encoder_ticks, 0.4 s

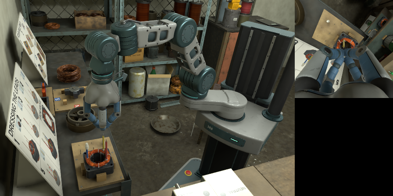R joints 50 -39 28 70 0 81 -59, 604 -212 192, 0 0 -100, 66 75 0, 2, tips 0 -8 156, 10 0 157, 0 13 157, -11 0 156. Torso joints 554. Base. Camera 1033 282 704, -68 -51 -53, -64 77 8
2617,1604,2370,2846,2045,2973,1373,2,0,-8,156,10,0,157,0,13,157,-11,0,156,554,0,0,2048

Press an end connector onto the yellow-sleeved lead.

2621,1602,2370,2857,2037,2963,1379,0,0,10,145,-19,0,137,0,-17,136,17,0,136,554,0,0,2048
